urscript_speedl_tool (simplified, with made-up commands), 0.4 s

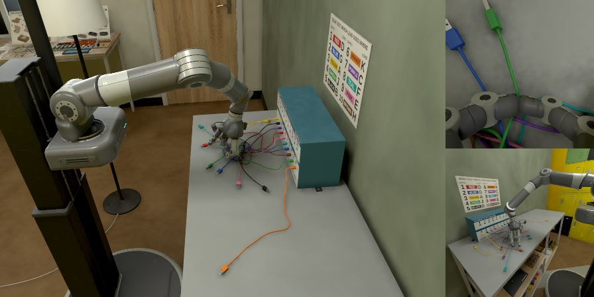R -32 871 1262, -25 96 -8, -42 -4 91, 0, tips 0 -11 159, 30 105 172, 0 7 161, -30 95 176. Base. Camera 893, -3 55 83, 100 5 0

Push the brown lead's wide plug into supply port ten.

speedl(in_tool([-0.003, -0.001, 0.003, 0.00, 0.00, 0.00]), a=5)
rq_move(220)
set_thumb([0.000, -0.072, 0.025])
set_index([0.000, 0.044, -0.035])
set_middle([0.000, 0.103, 0.043])
set_ring([0.000, 0.062, -0.037])
set_base([0.000, 0.000, 0.000])
